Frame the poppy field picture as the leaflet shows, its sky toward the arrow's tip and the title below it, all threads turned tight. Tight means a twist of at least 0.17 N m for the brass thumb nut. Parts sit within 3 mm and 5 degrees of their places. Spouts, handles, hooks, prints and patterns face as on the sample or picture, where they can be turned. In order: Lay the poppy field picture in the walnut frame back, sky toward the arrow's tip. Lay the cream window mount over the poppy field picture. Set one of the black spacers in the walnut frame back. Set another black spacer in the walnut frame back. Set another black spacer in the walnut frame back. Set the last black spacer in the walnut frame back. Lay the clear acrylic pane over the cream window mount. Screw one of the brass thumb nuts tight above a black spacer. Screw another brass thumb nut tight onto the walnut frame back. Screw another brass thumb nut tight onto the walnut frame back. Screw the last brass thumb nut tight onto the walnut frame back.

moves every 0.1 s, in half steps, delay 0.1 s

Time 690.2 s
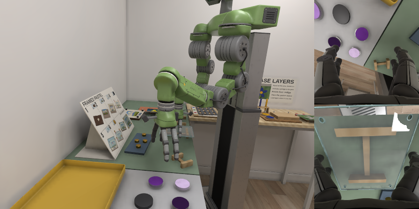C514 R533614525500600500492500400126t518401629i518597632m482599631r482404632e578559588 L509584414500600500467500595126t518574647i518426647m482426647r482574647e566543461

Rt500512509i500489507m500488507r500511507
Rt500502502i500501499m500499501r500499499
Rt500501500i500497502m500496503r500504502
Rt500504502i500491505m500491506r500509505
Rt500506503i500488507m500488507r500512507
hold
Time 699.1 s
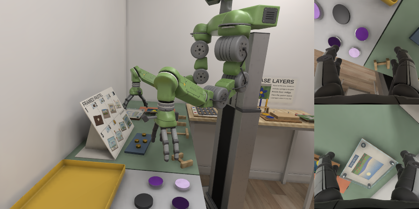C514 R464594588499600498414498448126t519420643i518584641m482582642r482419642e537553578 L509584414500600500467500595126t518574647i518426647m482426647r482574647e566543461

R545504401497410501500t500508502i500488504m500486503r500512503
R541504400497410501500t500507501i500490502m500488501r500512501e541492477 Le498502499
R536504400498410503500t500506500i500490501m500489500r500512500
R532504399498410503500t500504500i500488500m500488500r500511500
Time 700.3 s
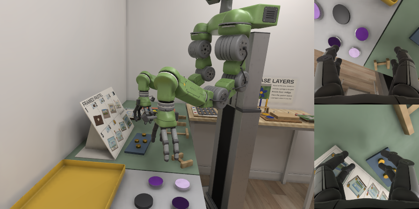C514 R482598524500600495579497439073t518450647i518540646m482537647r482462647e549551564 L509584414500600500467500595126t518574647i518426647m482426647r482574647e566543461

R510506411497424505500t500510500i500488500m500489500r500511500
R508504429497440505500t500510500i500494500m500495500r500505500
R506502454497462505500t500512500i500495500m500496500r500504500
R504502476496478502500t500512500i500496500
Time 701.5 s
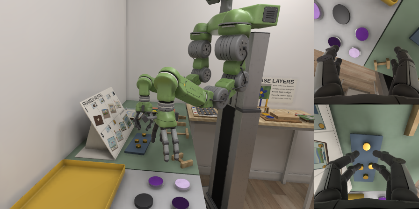C514 R484600504500600493600500493032t518476647i518523646m482523647r482477647e545549555 L509584414500600500467500595126t518574647i518426647m482426647r482574647e566543461

Rr500499500
hold
hold
R501498503
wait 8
R502516504
R503534502
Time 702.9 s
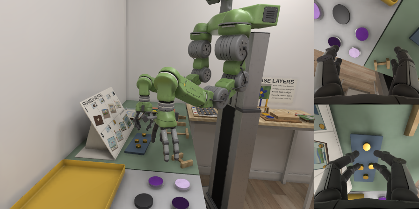C514 R484600504500600493600500493033t518476647i518524647m482524647r482476647e545548555 L509584414500600500467500595126t518574647i518426647m482426647r482574647e566543461

R502542501
R502536501
R502530504
R502522504
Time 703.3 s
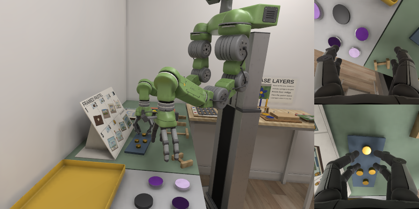C514 R484607504500600493600499493033t518476647i518524647m482524647r482476647e545551555 L509584414500600500467500595126t518574647i518426647m482426647r482574647e566543461

R502514501
R502508501499500502500
hold
hold
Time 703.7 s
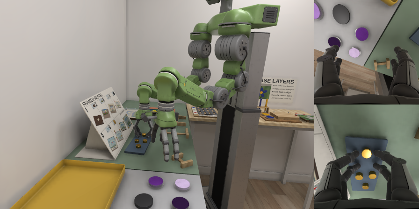C514 R484611504500600493600500493033t518476647i518524647m482524647r482476647e545553556 L509584414500600500467500595126t518574647i518426647m482426647r482574647e566543461

hold
Rt500505500i500495500m500495500r500506500
hold
Rt500505500i500495500m500495500
Rt500505500i500495500m500494500r500506500
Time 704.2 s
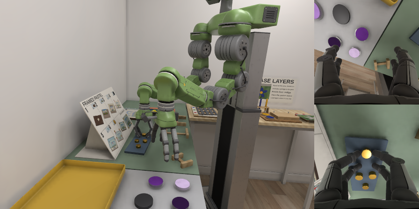C514 R484611504499600493600500493025t518480647i518521647m482520647r482480647e546553556 L509584414500600500467500595126t518574647i518426647m482426647r482574647e566543461

Rt500503500i500497500m500498500r500501500
Rt500504499i500493498m500494498r500506498
Rt500508496i500486495m500489495r500511495
Rt500511495i500482493m500485494r500515494
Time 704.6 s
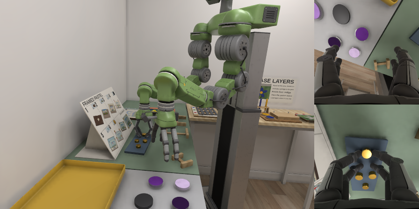C514 R484611504499600493600500493021t518482647i518519647m482515646r482485646e546553556 L509584414500600500467500595126t518574647i518426647m482426647r482574647e566543461

Rm500489495
Rt500509498i500488496m500498500r500503500
Rt500506499i500492498m500503502r500497502
hold
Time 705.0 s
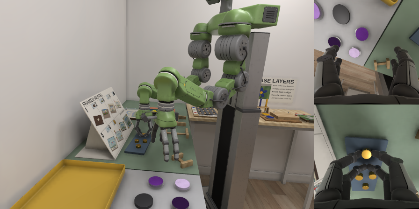C514 R484611504499600493600500493020t518482647i518518646m482507643r482493643e546553556 L509584414500600500467500595126t518574647i518426647m482426647r482574647e566543461

hold
R501480503t500505498i500493498m500503501r500498501
R501460503t500504498r500498501
R502446501i500494498m500503501r500498501
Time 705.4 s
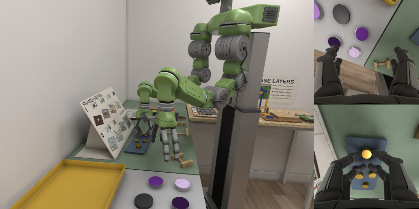C514 R484608504499600492600500493021t518482647i518519647m482510645r482491645e546552556 L509584414500600500467500595126t518574647i518426647m482426647r482574647e566543461

R502440501m500501500
R502436501t500506498i500491497m500498499r500501499
R501436503t500508497i500488496m500495498r500504498
R498440506501496498500t500510497i500486495m500493498r500507497
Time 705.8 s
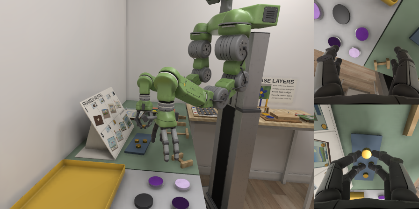C514 R484596504499600492600500493021t518482647i518519647m482511644r482490645e545548555 L509584414500600500467500595126t518574647i518426647m482426647r482574647e566543461

R491442513500492500500t500511496i500484494m500493497r500507497
R478450531502480501500t500512496i500483493m500494497r500507497
R465460551502466501500t500511496i500484494m500496498r500505498
R453476572503448499500t500510497i500486495m500497499r500503499
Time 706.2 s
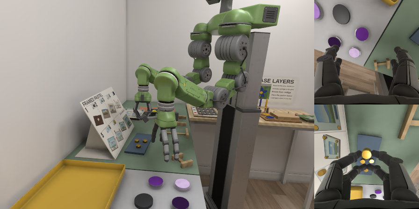C514 R481585508499600493600501503019t518483647i518518646m482506643r482494643e543543555 L509584414500600500467500595126t518574647i518426647m482426647r482574647e566543461

R446490591503436502500t500509497m500498499
R447498604503432502500i500487496r500502499
R454500608503432502500i500488496m500499499r500501499
R462500611503430502500t500508497i500489497m500499500e482492529
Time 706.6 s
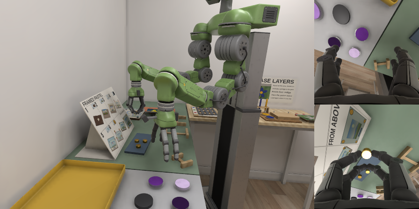C514 R470583527502600495589501545020t518482647i518518647m482507643r482494643e539537559 L509584414500600500467500595126t518574647i518426647m482426647r482574647e566543461

R468500613502430501500m500499500r500500499e483496530
R471498612503430499500i500489496m500499500e482496529
R469496611503430499500
R465500610503430499500r500501500
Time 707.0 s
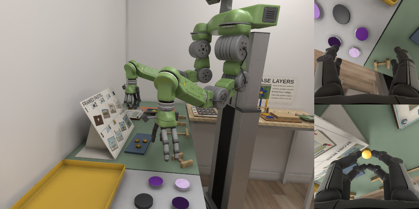C514 R462583550504600497557500582020t518483647i518518647m482507643r482493643e535535566 L509583414500600500467500595126t518574647i518426647m482426647r482574647e566543461

R461500608502432501500
R455498607502430501500i500487496m500498499r500502500
R450498603501430498500
R443498599501430498500i500488496
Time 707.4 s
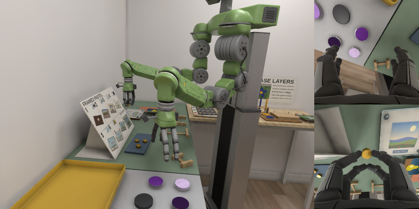C514 R453584572505600500511500599020t518483647i518518647m482507643r482493643e528530572 L509584414500600500467500595126t518574647i518426647m482426647r482574647e566543461

R441500595501434498500m500499500e434478536
R447514582500442500500e439494532
R456530564500452500500
R473548538500470500500i500489496m500500499r500500499
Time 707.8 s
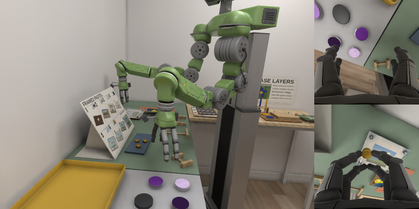C514 R442586590508600502468500595020t518482647i518518647m482508644r482493643e515525579 L509584414500600500467500595126t518574647i518426647m482426647r482574647e566544461

R489556517502486501500t500507497
R501550503i500490496r500499500
R501534498t500508497i500488496m500499500r500501500
R502520497t500510496i500487495m500497499r500503499
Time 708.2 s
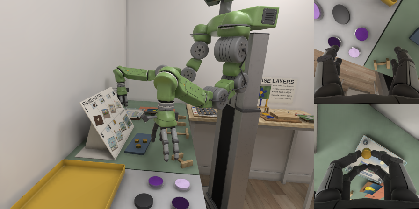C514 R439596594508600503459500591020t518482647i518518646m482508643r482493643e511528581 L509583414500600500467500595126t518574647i518426647m482426647r482574647e566544461

R501510498499500502500t500507498i500491497m500501501r500500501
Rt500506498i500493498m500502501r500498501
hold
Rm500502501
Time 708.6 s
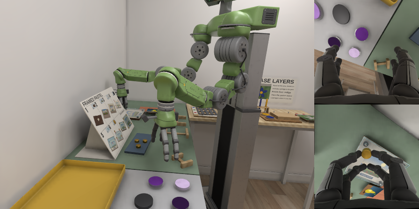C514 R439598594507600503459500591020t518482647i518518647m482509644r482492644e511530581 L509583414500600500467500595126t518574647i518426647m482426647r482574647e566544461

Rt500506498
hold
hold
R503498499
R504498498r500499500
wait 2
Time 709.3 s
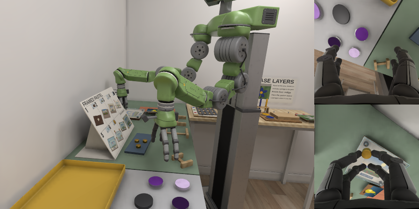C514 R439598594507600503459500591020t518482647i518518647m482510645r482491644e511530581 L509583414500600500467500595126t518574647i518426647m482426647r482574647e566544461

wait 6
R499508497
R496520495
R493526496
R493522496
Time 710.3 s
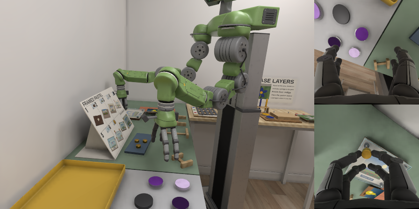C514 R438601593507600503459500591020t518482647i518518647m482510645r482490644e510531581 L509583414500600500467500595126t518574647i518426647m482426647r482574647e566544461

R496516495
R499512497
R502508501
R502508501
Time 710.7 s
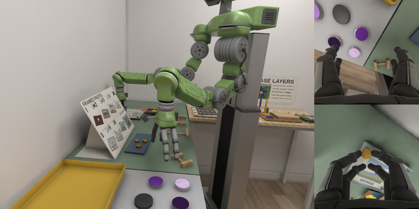C514 R437605592507600503459500591020t518482647i518518647m482510645r482490644e509532581 L509584414500600500467500595126t518574647i518426647m482426647r482574647e566544461

R503506499
R503504499
hold
Ri500491497m500499499r500501500
Rt500507497i500489496m500497498r500503499
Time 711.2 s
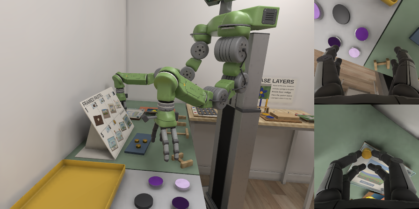C514 R437606592507600503459500591020t519483646i518518647m482509644r482491644e509533581 L509584414500600500467500595126t518574647i518426647m482426647r482574647e566544461

Rt500508497i500487495m500496498r500505498
R504500500500504500500t500510497i500485495m500495498r500506498
R504500498500526500500i500484494m500495498r500505498
R504498493500552500500t500510496
R505498489500582500500t500510496
R503500488500602500500i500485495m500497499
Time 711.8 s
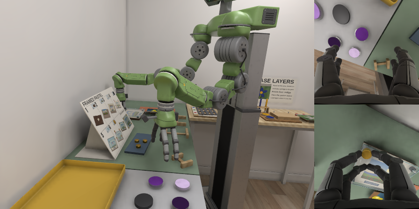C514 R437606592507600502476500597019t519483646i518518646m482507643r482494643e509534581 L509584414500600500467500595126t518574647i518426647m482426647r482574647e566544461

R500498486500614500500t500509497
R497498486500616500500
R494500487500616500500
R492500490500618500500i500486495r500503499
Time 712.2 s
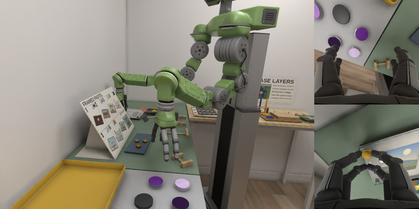C514 R437606589506600496550500587019t519483646i518518647m482507643r482494643e509537581 L509583414500600500467500595126t518574647i518426647m482426647r482574647e566544461

R489498491500618500500
R487498494500616500500
R487498499500616500500
R487498501500618500500
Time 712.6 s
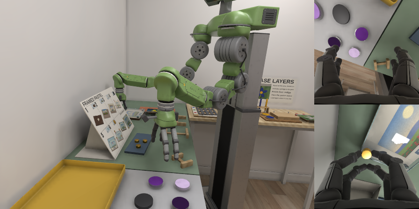C514 R434606587501600493598500522019t519483646i518518647m482507643r482494643e510541581 L509583414500600500467500595126t518574647i518426647m482426647r482574647e566544461

R488498504500616500500
R488498507500616500500
R489498510500616500500
R492498512500616500500
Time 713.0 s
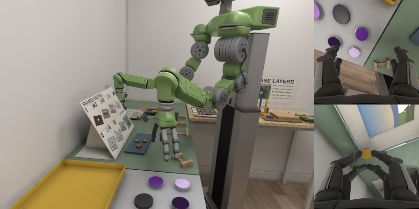C514 R431606588496600494582500443019t519483646i518518647m482507643r482494643e510545581 L509583414500600500467500595126t518574647i518426647m482426647r482574647e566544461

R496498514499616502500
R497498515500616500500
R501498517500618500500t500509497i500487495m500498499r500502499
R504498517500618500500t500508497
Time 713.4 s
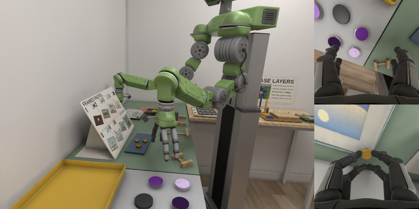C514 R429606590493600499513500401019t519483646i518518647m482507643r482494643e511547581 L509583414500600500467500595126t518574647i518426647m482426647r482574647e566544461

R506498516500616500500
R510498514500616500500
R514498511500618500500
R516498508500616500500
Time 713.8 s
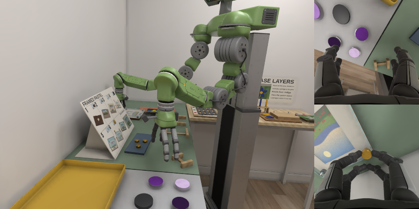C514 R430606594494600505436500423019t518483646i518518647m482507643r482494643e511548581 L509584414500600500467500595126t518574647i518426647m482426647r482574647e566544461

R517498506500616500500
R518498502500614500500
R517498499501608498500
R516496498501594498500t500506498i500489496
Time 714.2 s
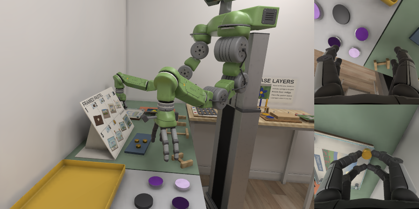C514 R433606595499600508400500496019t518483646i518518647m482507643r482494643e510549580 L509584414500600500467500595126t518574647i518426647m482426647r482574647e566544461

R511494498500564500500t500502499i500496499m500499500r500501500
R508494498499534502500t500499500i500501500m500501500r500499500
R504494500t500499500i500501500m500502500r500498500
R503494499500504500500t500498500i500501500m500502500r500498500
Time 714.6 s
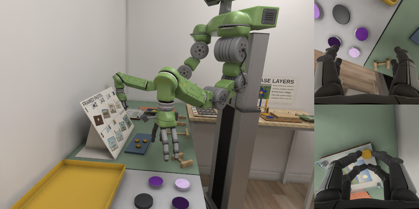C514 R435606595503600507410500543022t518482647i518519647m482508643r482493643e510549580 L509584414500600500467500595126t518574647i518426647m482426647r482574647e566544461

Rt500498500i500502500m500503500r500497500
Rt500496500i500504500m500507501r500493501
Rt500498500m500510502r500489502
Ri500501500m500510503r500490503
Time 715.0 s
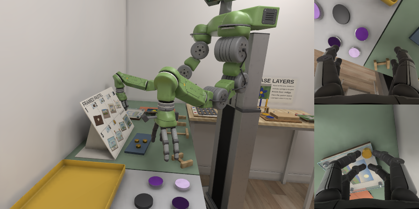C514 R435605595503600507411500545027t518479647i518522647m482511643r482490644e510549580 L509583414500600500467500595126t518574647i518426647m482426647r482574647e566544461

Rr500492502
R503498502m500504501
R502498504500496500500
R498498506500474500500
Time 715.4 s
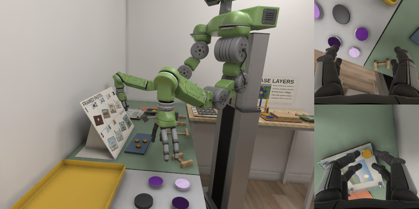C514 R435605595503600507411500545029t518478647i518523647m482521646r482479646e510549580 L509583414500600500467500595126t518574647i518426647m482426647r482574647e566544461

R494498506500448500500m500501501
R491498503500418500500t500499500
R487500501500398500500m500501500r500499500
R487500499500388500500
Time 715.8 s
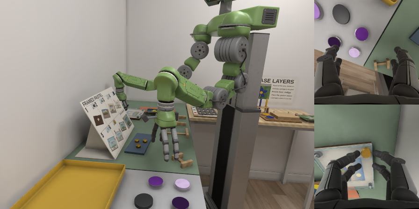C514 R434605596501600508401500512029t518478647i518523647m482522647r482478646e510549581 L509583414500600500467500595126t518574647i518426647m482426647r482574647e566544461

R486498496499386502500
R488496492499384502500
R490498489500386500500
R491498487500386500500e497486501
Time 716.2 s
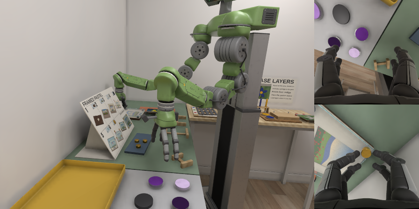C514 R431605595495600506423500437030t518477647i518523647m482523646r482478646e510548581 L509583414500600500467500595126t518574647i518426647m482426647r482574647e566544461

R495500485500386500500e497488501
R498498484500384500500e499490502
R503500485500384500500
R503496485499386502500
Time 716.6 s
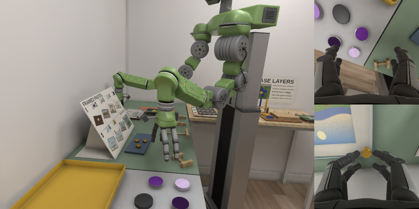C514 R429606591493600501494500400030t518477647i518523647m482523646r482478646e510546581 L509584414500600500467500595126t518574647i518426647m482426647r482574647e566544461

R508498484499386502500
R511498486500386500500
R515498488500386500500
R515498491500384500500
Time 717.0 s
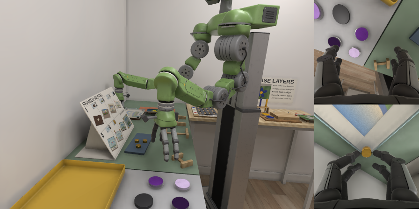C514 R430605588495600495568500427030t518477647i518523647m482523646r482478646e510545581 L509583414500600500467500595126t518574647i518426647m482426647r482574647e566544461

R518500495500384500500
R518498497500384500500
R519498500500386500500
R518498505500386500500
